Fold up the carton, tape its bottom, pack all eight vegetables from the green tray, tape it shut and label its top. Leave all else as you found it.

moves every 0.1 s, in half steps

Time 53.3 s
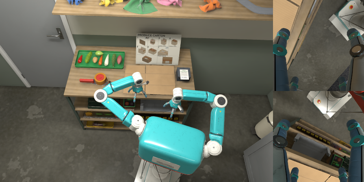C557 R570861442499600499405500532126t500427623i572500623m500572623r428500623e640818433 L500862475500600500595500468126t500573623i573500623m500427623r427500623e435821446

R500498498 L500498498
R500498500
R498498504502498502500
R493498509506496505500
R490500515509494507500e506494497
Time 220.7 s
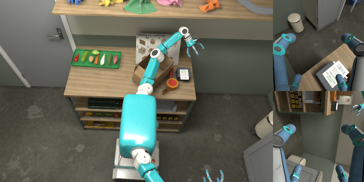C557 R623868321503537593571434524111t500438623i562500623m500562623r438500624e551836274 L624831561558567454493448415110t500561623i561500623m500438623r438500623e541829550

R500496502 B500437496
B500436511
L491496507 B498436502
L494498503 B497439474
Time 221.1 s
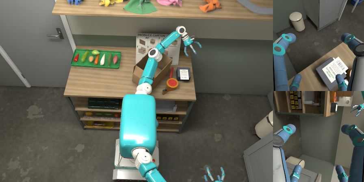C557 R624867325501537593570434526111t500438623i562500623m500562623r438500624e554836275 L620831564559567455495448415110t500561623i561500623m500438623r438500623e537829550

B499439465
L511502491 B501439475
B502439495
L495498507 B502437512
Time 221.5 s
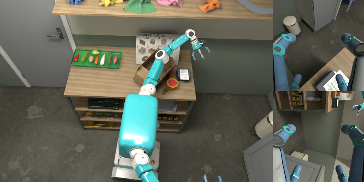C557 R621868316506537593572434522111t500438623i562500623m500562623r438500624e543836271 L631831555556568452490448415110t500561623i561500623m500438623r438500623e550830547

B500438501
B499440472
L507500493 B501441467
B504440478
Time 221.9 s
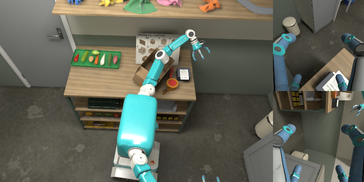C557 R614868309512537592573434517111t500438623i562500623m500562623r438500624e540836270 L638831547553567448485448416110t500561623i561500623m500438623r438500623e551829546

B505440499
L497498506 B504438516
R497494510 L489494511 B502439507
R494494499 L494498501 B501442476
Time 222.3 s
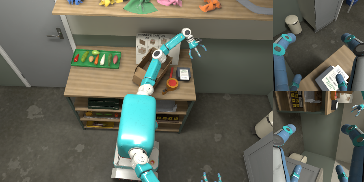C557 R617867316507537592572434521111t500438623i562500623m500562623r438500624e545836271 L629831554556567451489448416110t500561623i561500623m500438623r438500623e545829547

B503442471
L509502493 B505442482
B506441499
L497498506
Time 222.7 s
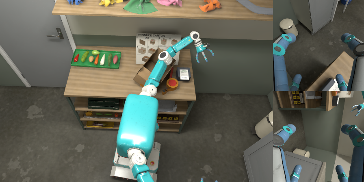C557 R614868309512537592573434517111t500438623i562500623m500562623r438500624e535836268 L639831547553567448485448416110t500561623i561500623m500438623r438500623e556830543

hold
hold
L503500494
hold
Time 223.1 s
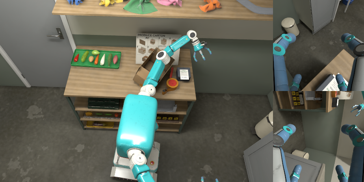C557 R613868308512537592573434517111t500438623i562500623m500562623r438500624e537836269 L638831546553567448484448416110t500561623i561500623m500438623r438500623e553829544

hold
hold
hold
hold
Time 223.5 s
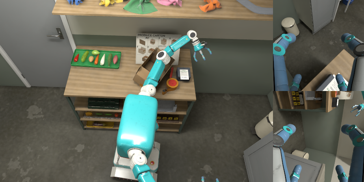C557 R614868310511537592573434518111t500438623i562500623m500562623r438500624e537836269 L637831548554567449485448416110t500561623i561500623m500438623r438500623e553829544

hold
hold
hold
L500498502 B500500500
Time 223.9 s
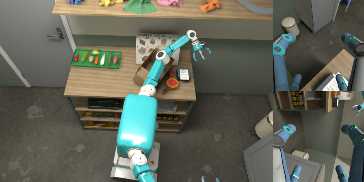C557 R615868310511537592573434518111t500438623i562500623m500562623r438500624e538836269 L636831548554567449486448416110t500561623i561500623m500438623r438500623e552829544

hold
B502500505
B503499512
B500499507
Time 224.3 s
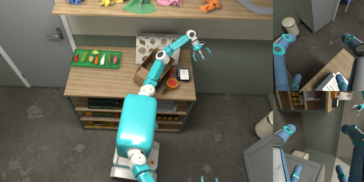C557 R614868311510537592573434518111t500438623i562500623m500562623r438500624e537836269 L636831549554567449486448416110t500561623i561500623m500438623r438500623e551829545

L496498500 B498499503
B496500500
B494500499
B492500500
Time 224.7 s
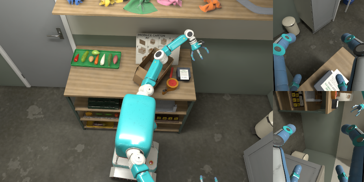C557 R612868311510537592573434519111t500438623i562500623m500562623r438500624e536836269 L632831550554567449486448416110t500561623i561500623m500438623r438500623e548829545

B491500500
B490500499
B489500499
B489500500
